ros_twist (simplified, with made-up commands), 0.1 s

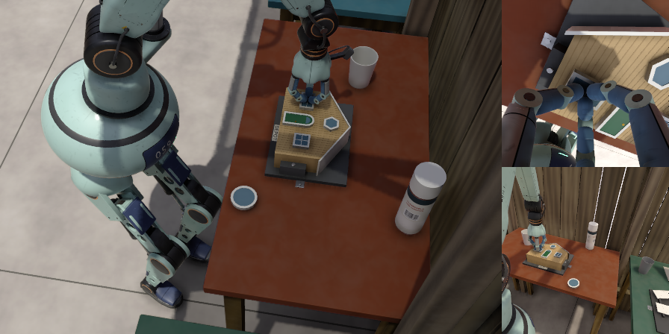R 325 237 895, 0 1 -100, 34 -94 -1, 5, tips 0 -11 144, 9 5 144, -9 5 144. Base. Camera 671 -666 1968, -28 50 -82, 87 49 0

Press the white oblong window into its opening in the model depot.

twist: {linear: {x: -0.009, y: -0.004, z: 0.045}, angular: {x: 0.00, y: 0.00, z: 0.00}}
gripper: {position: 0.063}
thumb: {thumb_x: 0.000, thumb_y: -0.042, thumb_z: 0.004}
index: {index_x: 0.041, index_y: 0.021, index_z: -0.005}
middle: {middle_x: -0.032, middle_y: 0.021, middle_z: -0.005}
cmd_vel: {linear: {x: 0.000, y: 0.000}, angular: {z: 0.00}}
